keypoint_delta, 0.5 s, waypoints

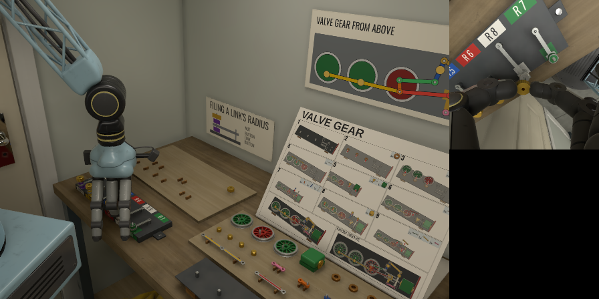R -246 555 817, 0 100 0, 5 0 -100, 15, tips 0 -21 158, 30 105 170, 0 17 160, -30 106 171. Base. Camera 612, 1 44 90, 100 -1 0

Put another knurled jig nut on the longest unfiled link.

R500503500500501485499500513t500501499i500500500m500497499r500500500 B500500500
